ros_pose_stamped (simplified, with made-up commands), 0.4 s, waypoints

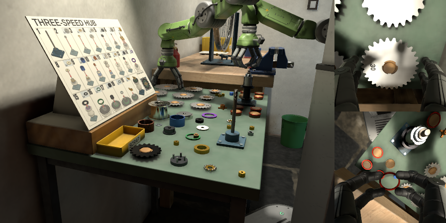R 326 13 930, 0 0 -100, 10 99 0, 22, tips 19 -21 129, 18 18 129, -18 16 129, -18 -18 129. L 639 225 818, 0 0 -100, 78 63 0, 126, tips 19 74 147, 18 -74 147, -18 -74 147, -18 74 146. Base. Camera -541 928 1111, 82 -49 -30, -51 -86 1
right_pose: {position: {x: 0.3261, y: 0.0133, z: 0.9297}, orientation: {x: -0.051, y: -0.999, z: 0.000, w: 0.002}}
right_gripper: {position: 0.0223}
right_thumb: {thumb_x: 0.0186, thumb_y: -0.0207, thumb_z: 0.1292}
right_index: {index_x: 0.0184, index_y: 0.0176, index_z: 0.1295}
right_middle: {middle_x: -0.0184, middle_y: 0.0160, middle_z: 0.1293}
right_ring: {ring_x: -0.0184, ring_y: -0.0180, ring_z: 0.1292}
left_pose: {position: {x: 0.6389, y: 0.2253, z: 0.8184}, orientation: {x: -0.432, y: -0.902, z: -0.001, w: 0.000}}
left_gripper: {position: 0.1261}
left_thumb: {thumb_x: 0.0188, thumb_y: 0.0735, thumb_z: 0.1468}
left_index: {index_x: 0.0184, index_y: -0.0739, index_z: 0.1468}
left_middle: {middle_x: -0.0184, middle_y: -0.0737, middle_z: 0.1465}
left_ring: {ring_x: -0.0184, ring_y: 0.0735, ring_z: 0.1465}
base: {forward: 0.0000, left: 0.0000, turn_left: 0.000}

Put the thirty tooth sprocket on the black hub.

right_pose: {position: {x: 0.3261, y: 0.0133, z: 0.9297}, orientation: {x: -0.051, y: -0.999, z: 0.000, w: 0.003}}
right_gripper: {position: 0.0070}
right_thumb: {thumb_x: 0.0186, thumb_y: -0.0199, thumb_z: 0.1286}
right_index: {index_x: 0.0184, index_y: 0.0141, index_z: 0.1280}
right_middle: {middle_x: -0.0184, middle_y: 0.0135, middle_z: 0.1278}
right_ring: {ring_x: -0.0184, ring_y: -0.0142, ring_z: 0.1277}
left_pose: {position: {x: 0.6384, y: 0.2240, z: 0.8181}, orientation: {x: -0.432, y: -0.902, z: -0.001, w: 0.000}}
left_gripper: {position: 0.1145}
left_thumb: {thumb_x: 0.0188, thumb_y: 0.0652, thumb_z: 0.1469}
left_index: {index_x: 0.0184, index_y: -0.0645, index_z: 0.1470}
left_middle: {middle_x: -0.0184, middle_y: -0.0627, middle_z: 0.1468}
left_ring: {ring_x: -0.0184, ring_y: 0.0667, ring_z: 0.1466}
base: {forward: 0.0000, left: -0.0001, turn_left: 0.000}
